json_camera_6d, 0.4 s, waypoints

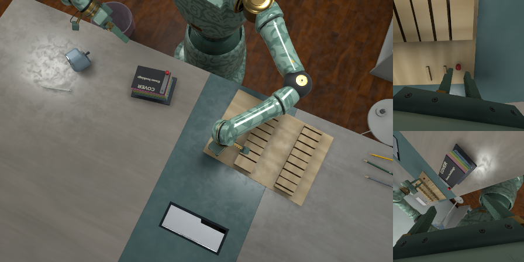R -278 -355 1147, 60 45 66, -44 -50 74, 110. L 98 59 1207, 2 26 96, -71 69 -17, 27. Base. Camera 1991, -2 -26 -96
{"right": {"position": [-0.278, -0.355, 1.147], "rotation": [-0.669, 0.736, 0.102, -0.439, -0.503, 0.745], "gripper": 0.110}, "left": {"position": [0.098, 0.059, 1.207], "rotation": [0.709, 0.676, -0.202, -0.705, 0.689, -0.169], "gripper": 0.027}, "base": [0.000, 0.000, 0.000]}

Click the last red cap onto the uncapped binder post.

{"right": {"position": [-0.278, -0.355, 1.147], "rotation": [-0.669, 0.736, 0.102, -0.439, -0.503, 0.745], "gripper": 0.110}, "left": {"position": [0.100, 0.068, 1.245], "rotation": [0.709, 0.675, -0.203, -0.705, 0.689, -0.170], "gripper": 0.027}, "base": [0.000, 0.000, 0.000]}
